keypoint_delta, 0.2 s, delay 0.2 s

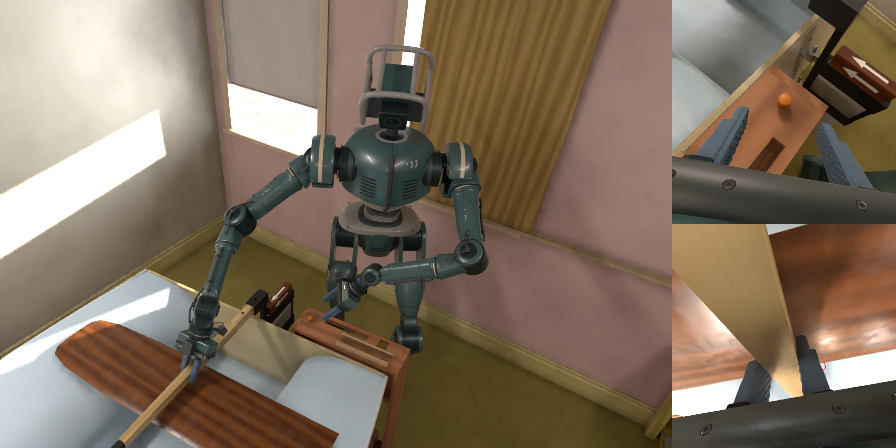R -386 1169 869, -25 84 -49, 89 0 -46, 24. L 9 1131 1116, -69 72 0, 0 0 100, 70. Base. Camera 1873, 2 58 82, 100 -4 0

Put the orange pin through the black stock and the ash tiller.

R504500508522499488479500511 L500500500 B500500500
